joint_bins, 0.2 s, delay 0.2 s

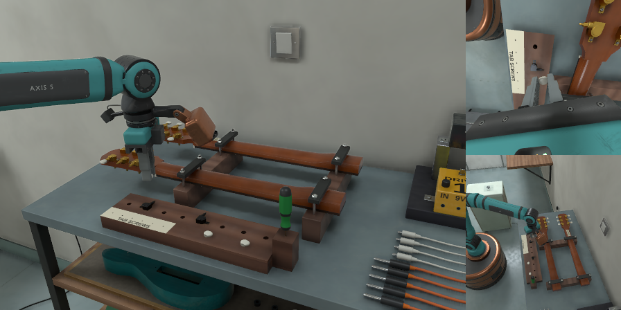R joints 28 6 91 0 83 46, 645 -308 113, -1 0 -100, 96 28 -1, 18. Base. Camera -72 -845 555, 83 37 -42, 39 -92 -4

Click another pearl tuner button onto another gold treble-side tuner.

123 127 129 129 127 105 29 128 128 128
